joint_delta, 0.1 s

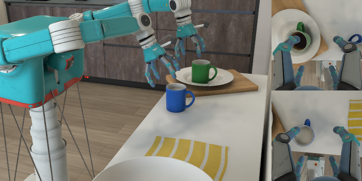R joints 109 32 -83 77 -97 76 21, 596 -29 154, 46 4 -89, -56 -76 -33, 105, tips 0 -59 123, 60 0 123, 0 59 123, -60 0 123. L joints 105 45 -79 62 -85 86 -5, 638 205 180, 25 0 -97, 69 -70 18, 106, tips 0 60 124, 60 0 123, 0 -60 123, -60 0 123. Torso joints 318. Camera 932 -1160 572, -35 86 -37, 93 36 -2

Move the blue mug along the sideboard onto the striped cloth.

R503436498425498498494501t500500500i501500500m500501500r499500500 L484541503485499498445499t500500500i500500500m500500500r500500500
